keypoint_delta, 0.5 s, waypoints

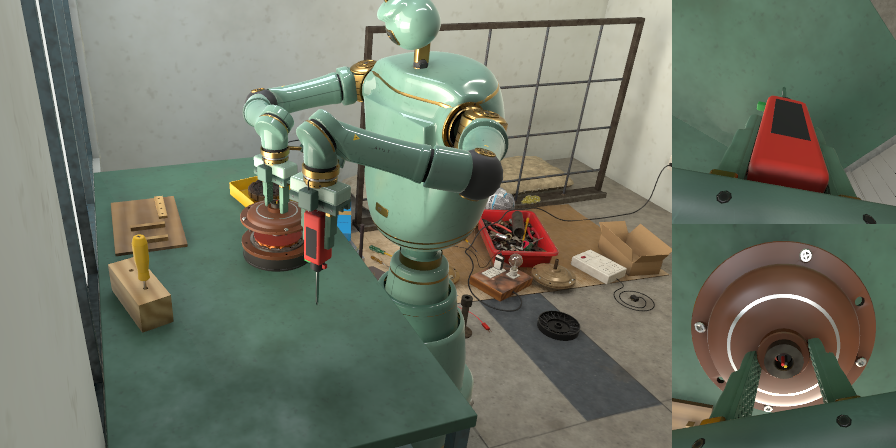R -123 700 1403, 1 100 1, 72 -1 -69, 46. L -12 598 1059, 0 100 0, 80 0 -60, 42. Base. Camera 842, 2 47 88, 100 -4 0

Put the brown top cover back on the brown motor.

R502530502505501490491501504 L501499501491500505507500493 B500500500
